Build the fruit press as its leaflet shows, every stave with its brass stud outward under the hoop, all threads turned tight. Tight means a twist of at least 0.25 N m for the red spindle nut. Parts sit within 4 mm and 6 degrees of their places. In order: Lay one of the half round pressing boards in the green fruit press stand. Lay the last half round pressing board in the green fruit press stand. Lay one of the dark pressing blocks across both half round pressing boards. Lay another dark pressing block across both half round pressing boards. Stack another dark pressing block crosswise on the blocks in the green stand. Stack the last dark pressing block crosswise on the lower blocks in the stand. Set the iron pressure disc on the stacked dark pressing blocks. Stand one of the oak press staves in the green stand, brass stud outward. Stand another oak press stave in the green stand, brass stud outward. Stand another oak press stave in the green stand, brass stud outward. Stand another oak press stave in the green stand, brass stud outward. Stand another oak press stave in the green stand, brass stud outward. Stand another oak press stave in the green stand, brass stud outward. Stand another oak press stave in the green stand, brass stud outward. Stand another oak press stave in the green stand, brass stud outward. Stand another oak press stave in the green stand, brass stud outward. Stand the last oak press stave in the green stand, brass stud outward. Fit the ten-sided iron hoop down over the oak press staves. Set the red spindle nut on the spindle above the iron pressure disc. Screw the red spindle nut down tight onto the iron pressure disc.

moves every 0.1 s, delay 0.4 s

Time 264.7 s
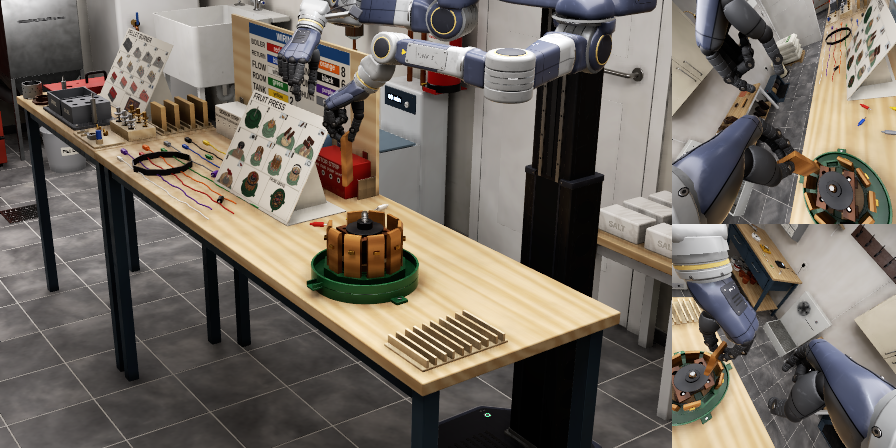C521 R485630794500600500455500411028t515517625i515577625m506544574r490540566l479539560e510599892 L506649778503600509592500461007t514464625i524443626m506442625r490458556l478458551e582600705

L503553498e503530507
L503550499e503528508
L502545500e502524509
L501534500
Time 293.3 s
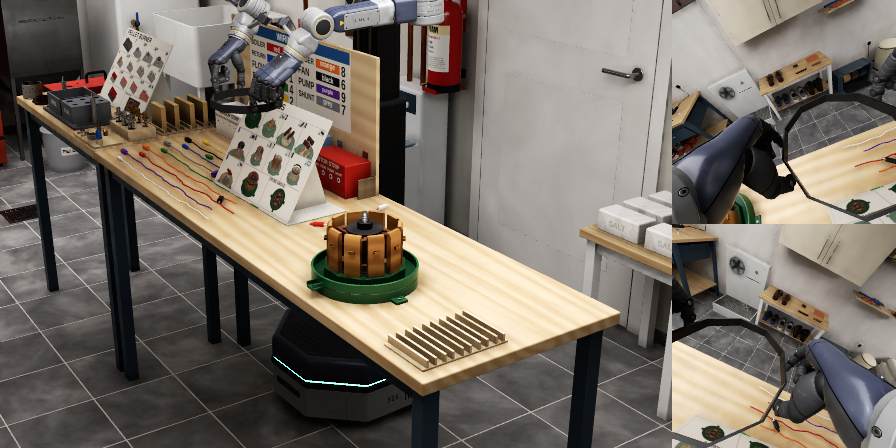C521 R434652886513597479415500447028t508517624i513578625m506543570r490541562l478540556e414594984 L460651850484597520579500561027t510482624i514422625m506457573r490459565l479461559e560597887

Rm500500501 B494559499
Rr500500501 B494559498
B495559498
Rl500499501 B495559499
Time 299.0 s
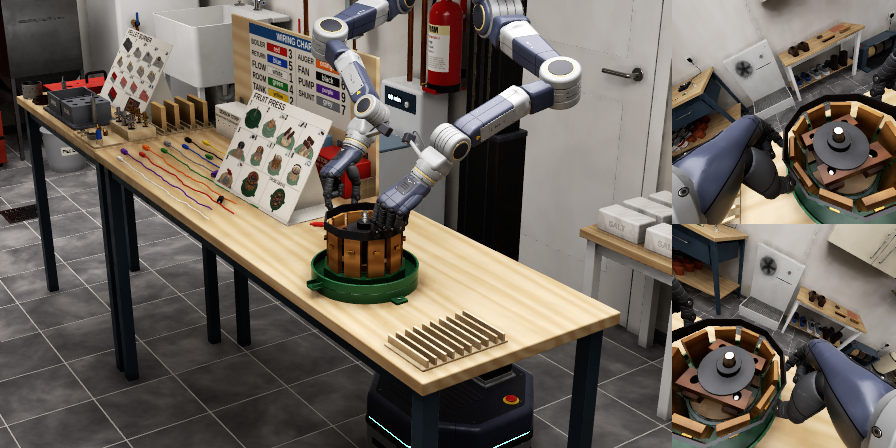C521 R506699795511597478413499451029t509517624i514578625m506543571r490540563l479540558e499619888 L530699758485597521582501557027t510482624i514422625m506457573r490459565l479461559e627625793

R506505498 L497507507
R505502498t506503501
R505499499i501496500m500500499r500500499l501500499 L496500508
Rt506503500
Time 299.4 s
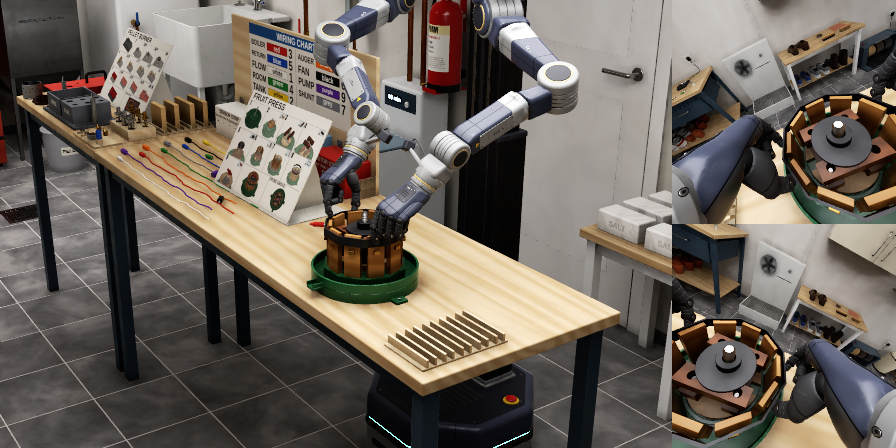C521 R506703795511597478413499451029t509517624i514578625m506543572r490540564l479540557e500621888 L530703758485597521582501557027t510482624i514422625m506457573r490459565l479461559e626628794

Rt506502500i502496500
R503497500 L498499506
R498497508t506501501i502497500m500500501e493495504 L503499498t505501500r500500501e498502500
R492497517499498499500t506499501i502499500m500500502r500500502l500500502e484494510 L509499488t505502500i501500500m500500501e498504501
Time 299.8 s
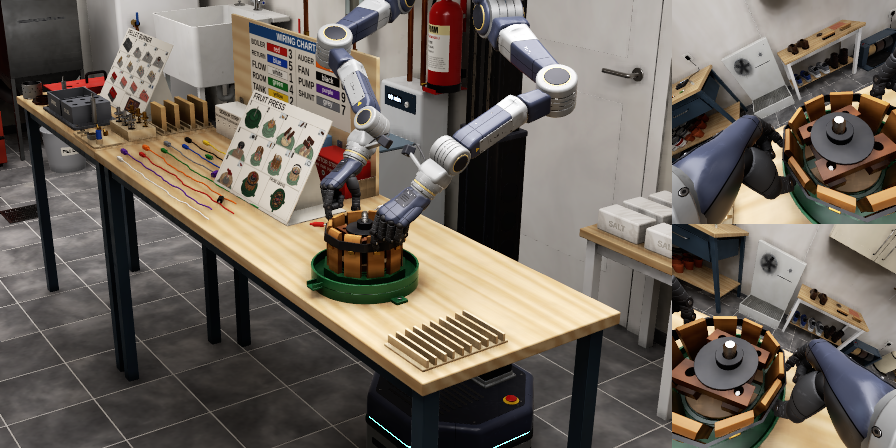C521 R506705795511597478413499451029t509517624i513578625m506543572r490540564l479540558e501623888 L530705757485597521582501557027t510482624i514422625m506457573r490459565l479461559e625630794

R489498520t503498500i500502500m500500503 L511499485500501500500t503503500i500499500l500500501e498505502
R490499517500500500500r500500502 L509499488e497504501
R495499510 L505499493i500499500e498502501
Le498501500
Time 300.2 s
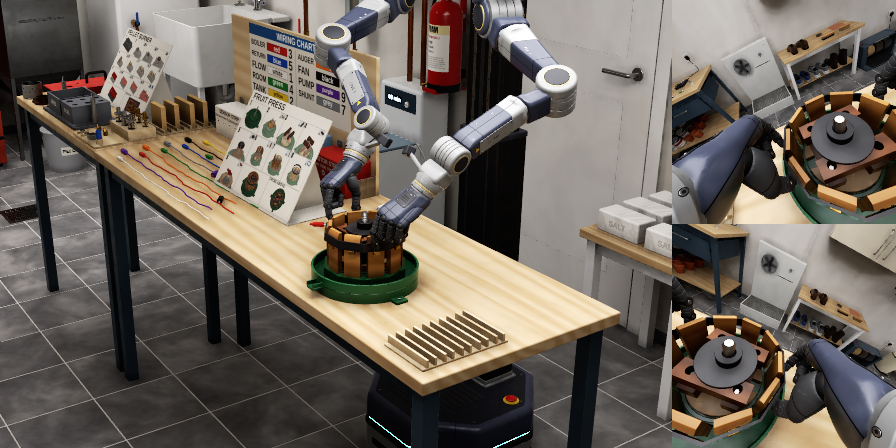C521 R506705796511597477413499451028t512517624i515577626m506543571r490540563l479540557e499622889 L530705757485596522582501557028t512482624i515423625m506457573r490459565l479461559e625630794

hold
hold
L501498502
hold
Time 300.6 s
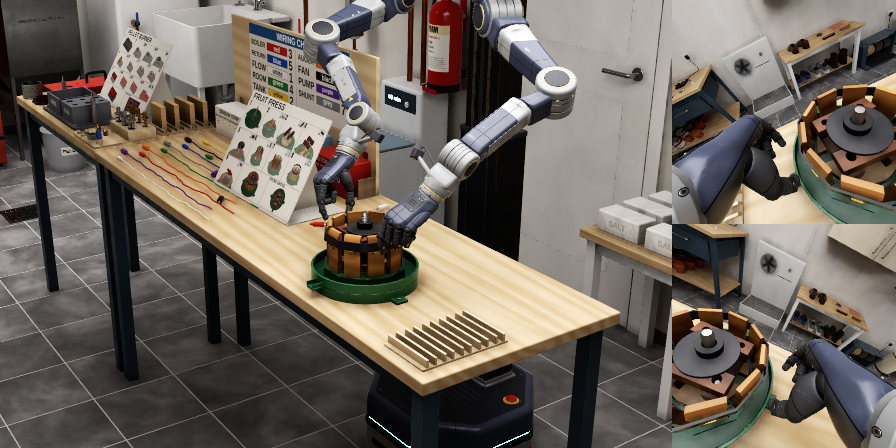C521 R502705803512597477413499450030t515515624i515578626m506543574r490540566l479540559e493621894 L534705751485596522583500556031t515485624i515422625m506457574r490459566l479461560e625631795

R500500503
R500500503
hold
hold
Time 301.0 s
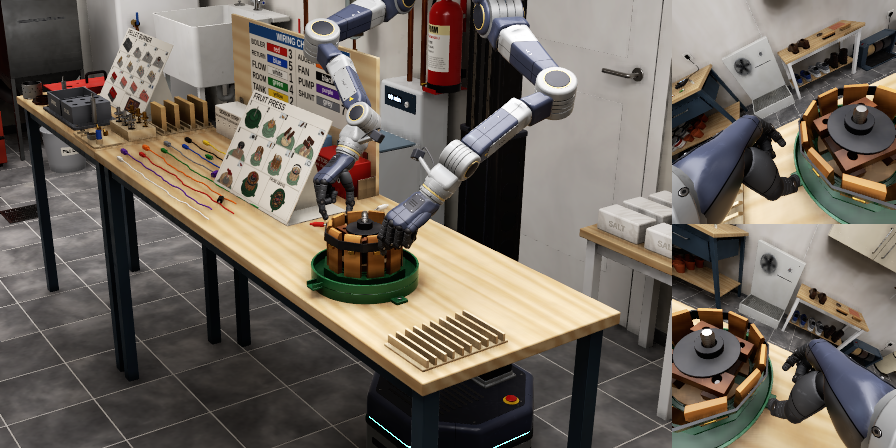C521 R502705803512597478413499450030t515515624i515578626m506543574r490540566l479540559e493621894 L534705751485596522583500556031t515485624i515422625m506457574r490459566l479461560e625631795

R500490502 L500491501
R500479502 L500482501
R500469502 L501472502
R500463502t500502500i500499500e492479501 L501463502e508478494
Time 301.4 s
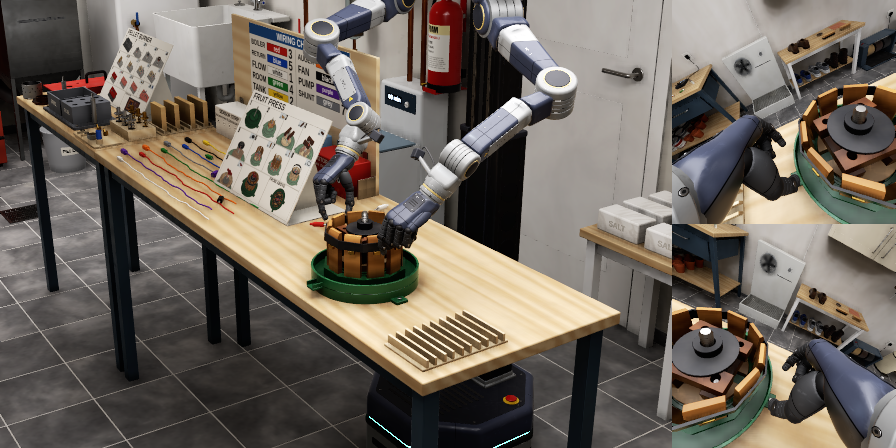C521 R502705803512597478413499450030t515515624i515578626m506543574r490540566l479540559e493621894 L534705751485596522583500556031t515485624i515422625m506457574r490459566l479461560e625631795

R501469501i500498500 L501455501e507473492
R500479501t500501500 L500452502e506472493
R500489501 L500451502e506473495
L500451502e505473496
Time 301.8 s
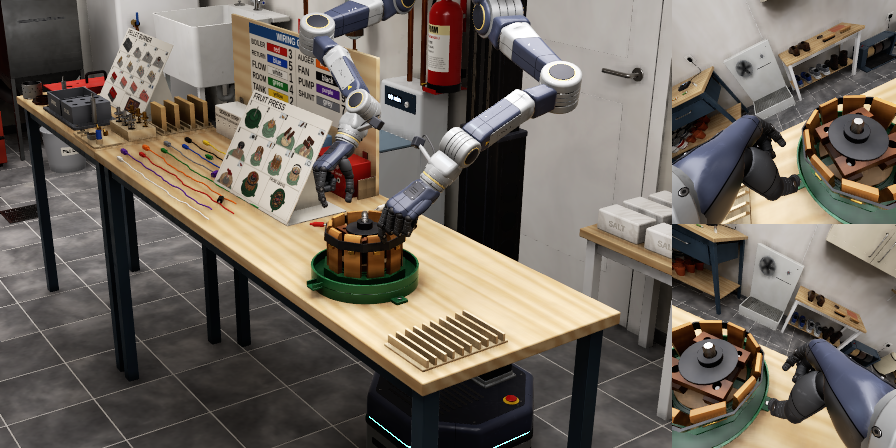C521 R502695803512597477413499450030t515515624i515578626m506543574r490540566l479540559e490617895 L534696751485596522583501556031t515485624i515422625m506457574r490459566l479461560e627628794

L500451502e504474497
L500452502e501477497
L500456502e502479499
L500462502e499480498
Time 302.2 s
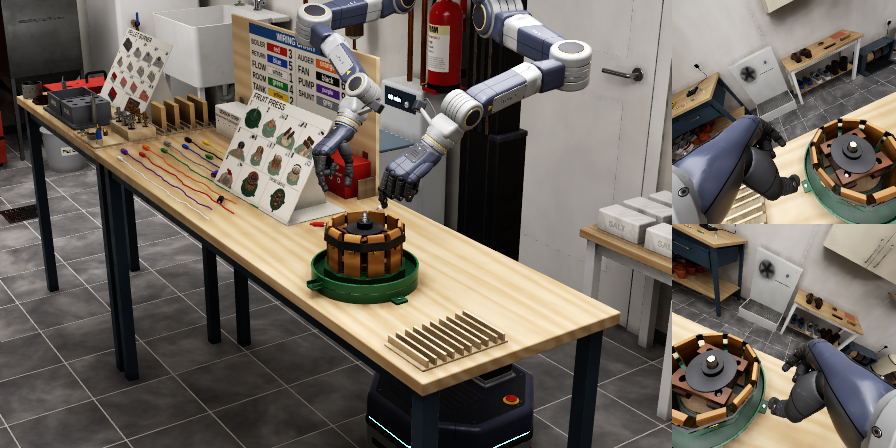C521 R502687803512597478413499450028t515517624i515577626m506543574r490540566l479540559e488611896 L534675751485596521583501556031t515485624i515422625m506457574r490459566l479461560e631615791

R501499502 L501474501
L500485502
L500492501
hold
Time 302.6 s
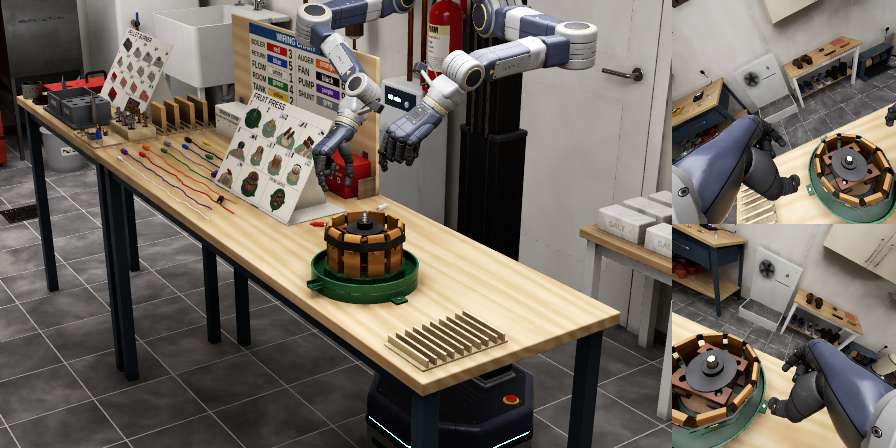C521 R502687803512597478413499450028t515517624i515577626m506543574r490540566l479540559e488610896 L534655751485596521583501556031t515485624i515422625m506457574r490459566l479461560e633604791

hold
hold
hold
hold
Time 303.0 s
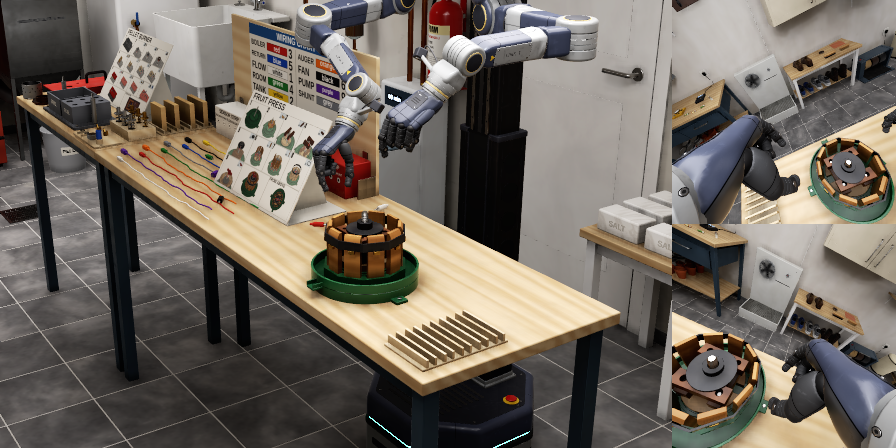C521 R502687803512597478413499450028t515517624i515577626m506543574r490540566l479540559e488611896 L534650751485596522583500556031t515485624i515422625m506457574r490459566l479461560e633599790

L500499503
hold
L500499503
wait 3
B500496500
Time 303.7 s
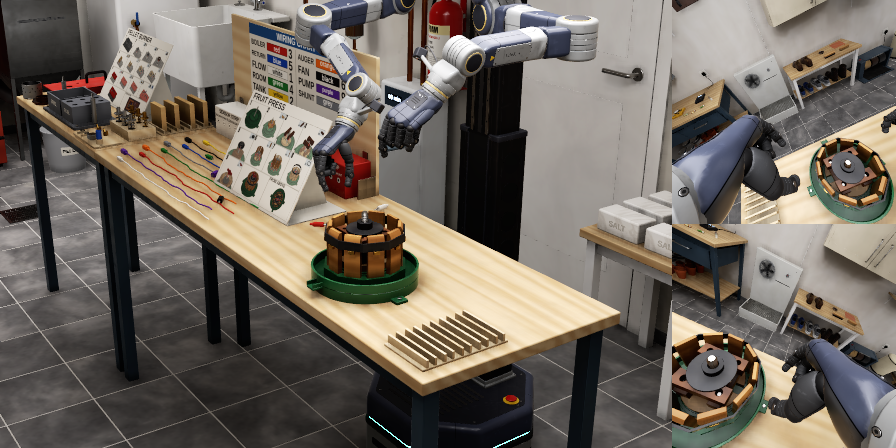C521 R502687803512597478413499450028t515517624i515577626m506543574r490540566l479540559e488611896 L534650751485596522583500556031t515485624i515422625m506457574r490459566l479461560e633599790

B501490500
B502482500
B502474499
B503467499
